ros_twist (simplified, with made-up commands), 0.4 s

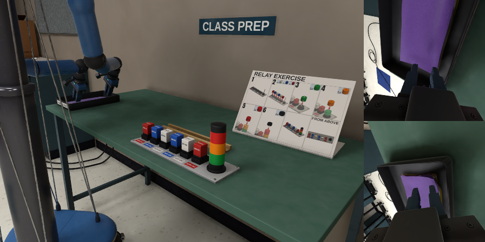R 587 -112 64, 32 39 -86, -56 -66 -50, 22. L 430 21 64, 33 38 -86, -56 -66 -50, 28. Base. Camera -1052 -746 436, 94 9 -31, 10 -99 1

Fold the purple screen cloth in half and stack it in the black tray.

right_twist: {linear: {x: -0.037, y: -0.046, z: 0.104}, angular: {x: -0.07, y: -0.06, z: -0.06}}
right_gripper: {position: 0.058}
left_twist: {linear: {x: -0.036, y: -0.048, z: 0.102}, angular: {x: -0.06, y: -0.05, z: -0.05}}
left_gripper: {position: 0.058}
cmd_vel: {linear: {x: 0.000, y: 0.000}, angular: {z: 0.000}}
